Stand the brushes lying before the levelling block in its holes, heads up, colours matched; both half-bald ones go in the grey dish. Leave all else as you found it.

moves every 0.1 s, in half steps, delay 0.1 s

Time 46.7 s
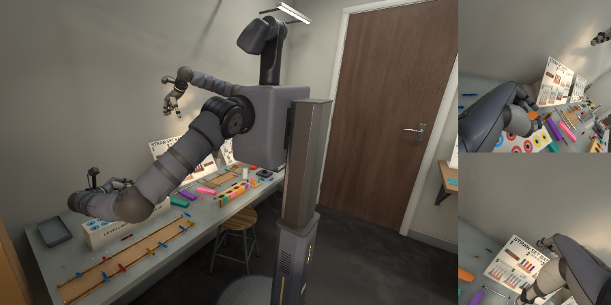C519 R425543521500600500423500564096t515488623i521606624m504606625r487607622l472604602e510517548 L397605447574536557558509419006t515468625i516438625m506456574r490460566l478461560e440573360

L534470433495526558500
L541480434493528557500
L545490435493530554500
L548498438494532553500
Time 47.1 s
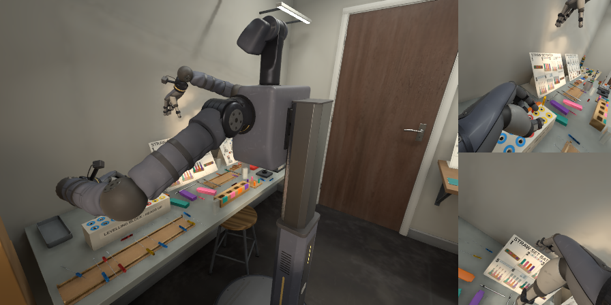C519 R425543521500600500423500564096t515488623i521606624m504606625r487607622l472604602e510517548 L405601432561568541533524409006t515468625i516438625m506456574r490460566l478461560e444560346

L549504442494532550500e524434448
L549510445493532548500e531450455
L552516445493534545500
L554522443494534547500
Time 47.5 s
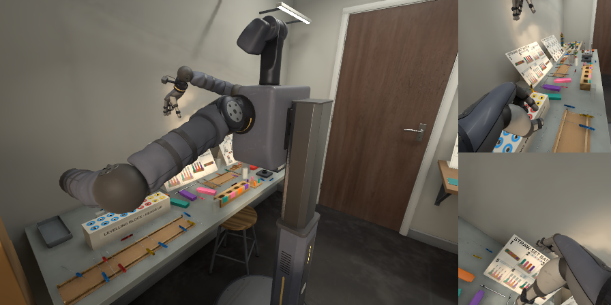C519 R425543521500600500423500564096t515488623i521606624m504606625r487607622l472604602e510517548 L414604420539589525501526404006t515468625i516438625m506456574r490460566l478461560e451551336

L552526442496536548500
L554532441494538550500
L552540442494538547500
L549548445496538545500e590544486
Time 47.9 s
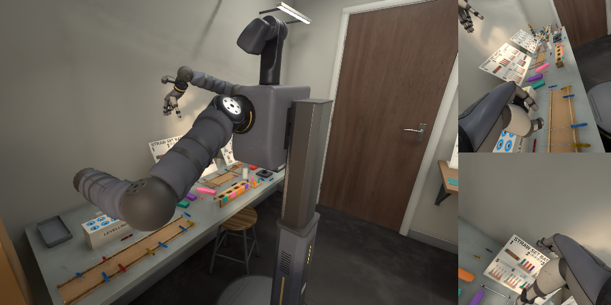C519 R425543521500600500423500564096t515488623i521606624m504606625r487607622l472604602e510517548 L424611407509598515467517407006t515468625i516438625m506456574r490460566l478461560e468556329

L545552449497538544500e596560500
L540556458498534540500e586548505
L530554468499526530500
L519548480499518518500
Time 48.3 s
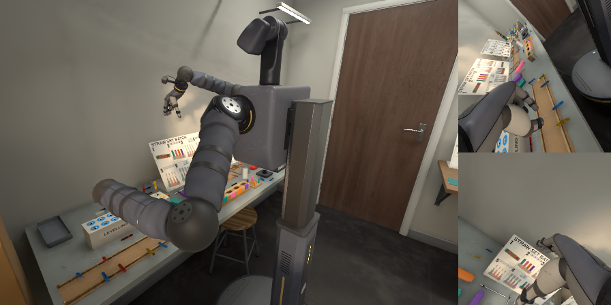C519 R425543521500600500423500564096t515488623i521606624m504606625r487607622l472604602e510517548 L432623397484598515443503418006t515468625i516438625m506456574r490460566l478461560e486565329

L508532488
L501514496499502501500
L500504500
hold
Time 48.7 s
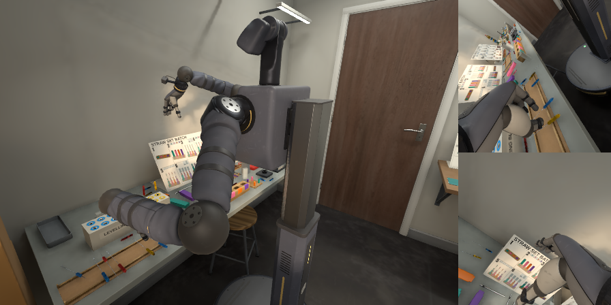C519 R425543521500600500423500564096t515488623i521606624m504606625r487607622l472604602e510517548 L432627396481597515439500420006t515468625i516438625m506456574r490460566l478461560e488566330

hold
L501526501
L501554501
L500566503
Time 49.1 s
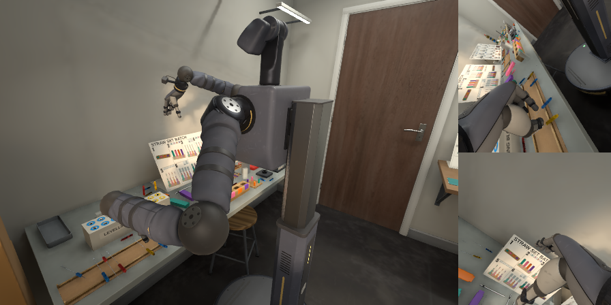C519 R425543521500600500423500564096t515488623i521606624m504606625r487607622l472604602e510517548 L432633396481597515439500420006t515468625i516438625m506456574r490460566l478461560e488568331

L501564501500498500500
L501554501
L501540501
L500526500
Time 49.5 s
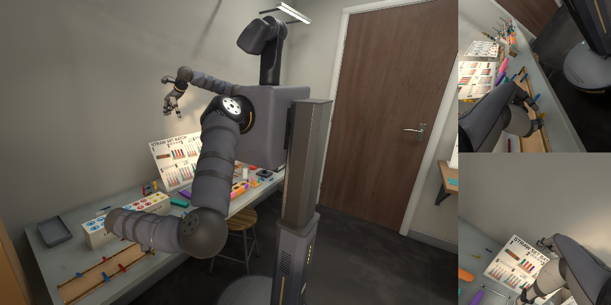C519 R425543521500600500423500564096t515488623i521606624m504606625r487607622l472604602e510517548 L433644396481597514440500420006t515468625i516438625m506456574r490460566l478461560e487573333

L500516500
L501508499
hold
L500500500
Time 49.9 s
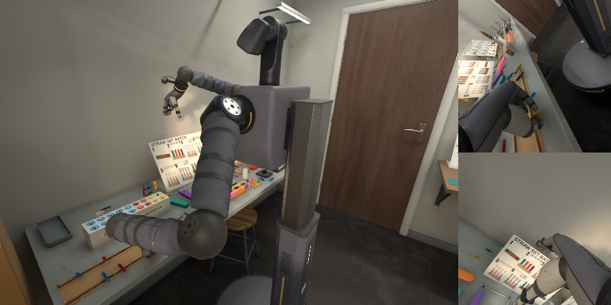C519 R425543521500600500423500564096t515488623i521606624m504606625r487607622l472604602e510517548 L432647396481597514440500420006t515468625i516438625m506456574r490460566l478461560e487573334

hold
Lt500495500i500503501
Lt500494500
Lt500494500i500505500
Lt500497499i500504499
Lt500497499i501504499m500500499r500500499l501500499
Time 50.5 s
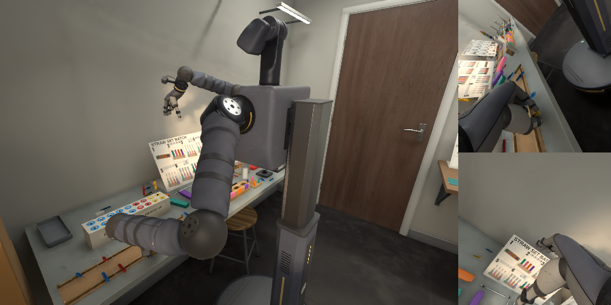C519 R425543521500600500423500564096t515488623i521606624m504606625r487607622l472604602e510517548 L432647396481597514440500420000t515463625i516441626m506456574r490460566l478461560e487574334

Li501504499m500500498l501500498
Lt500496499r500500498
hold
Lm500500499
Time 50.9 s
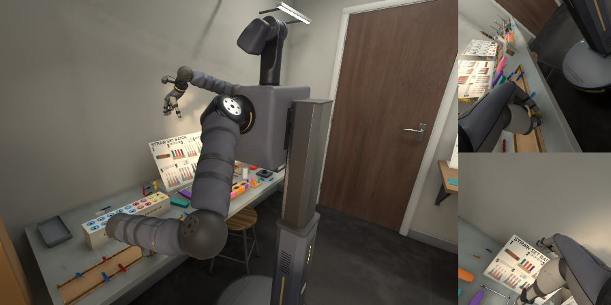C519 R425543521500600500423500564096t515488623i521606624m504606625r487607622l472604602e510517548 L432647396481597514440500420000t515463625i516442626m507456572r490460564l479461558e487574334

hold
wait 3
L500496500
L500490500
L500482500
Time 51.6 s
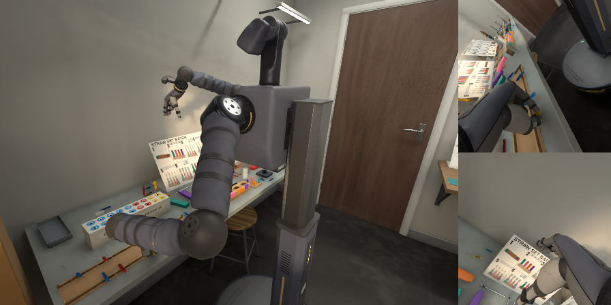C519 R425543521500600500423500564096t515488623i521606624m504606625r487607622l472604602e510517548 L432646396481597515440500420000t515463625i516442626m507456571r491460564l479461558e487573334

L503474500
L503466500
L500464500
L500476500
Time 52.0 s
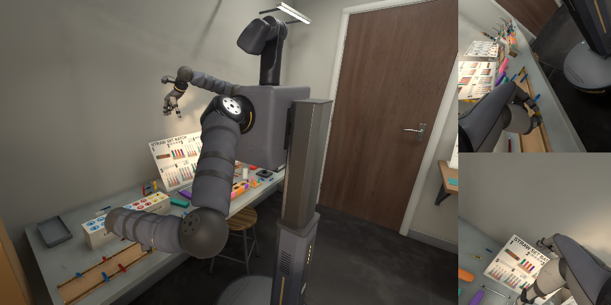C519 R425543521500600500423500564096t515488623i521606624m504606625r487607622l472604602e510517548 L433639396481597514440500420000t515463625i516442626m507456571r491460564l479461558e488571332

hold
hold
Lt501497499i500503499
L500496500
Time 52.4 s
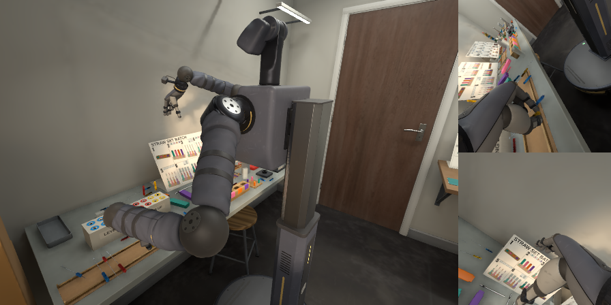C519 R425543521500600500423500564096t515488623i521606624m504606625r487607622l472604602e510517548 L433638396481597514440500420000t515463625i516442626m507456571r491460564l479461558e488570332

L507474504499498499500
L514450511497496494500
L520444522490486482500
L521452533482474472500
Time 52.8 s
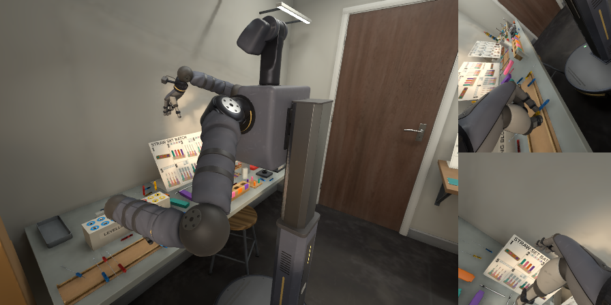C519 R425543521500600500423500564096t515488623i521606624m504606625r487607622l472604602e510517548 L435630398486598510444501417000t515463624i516442626m507456571r491460564l479461558e487567330

L517464541476466467500
L513472545476462467500
L508476546478458468500
L507478548477456472500
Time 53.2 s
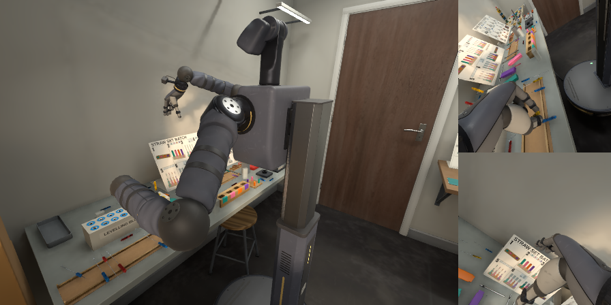C519 R425543521500600500423500564096t515488623i521606624m504606625r487607622l472604602e510517548 L439623407510599493468496405000t515463624i516442626m507456571r491460564l479461558e476565331

L506480549477454478500
L503482549477452481500
L500484550480452484500
L499484551480452489500
